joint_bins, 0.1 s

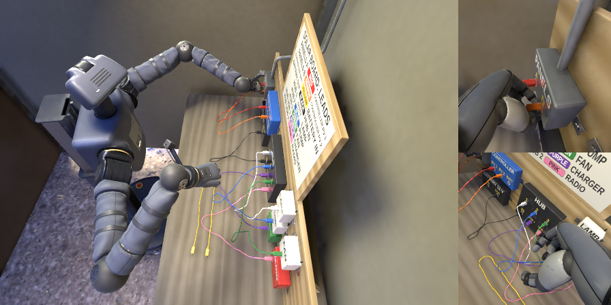R joints 142 84 -101 122 -68 82 -146, 383 -286 363, -6 25 -97, 96 26 0, 24, tips 15 20 125, 15 74 125, 7 43 74, -10 40 66, -21 39 60. L joints 106 27 -119 72 -123 77 -26, 750 284 205, 65 -4 -76, -5 -100 1, 0, tips 10 -39 123, 15 -60 126, 7 -45 63, -10 -43 56, -22 -42 51. Torso joints 639. Base. Camera 364 -693 1116, 13 55 -83, 99 -16 5

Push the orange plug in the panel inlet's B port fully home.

128 127 128 128 128 128 129 62 128 128 128 128 128 128 128 128 128 128 128 128 128 128 128 128 129 128 129 128 128 128 0 128 128 128 128 128 128 128 128 128 128 128 128 128 128 128 128 128 128 128
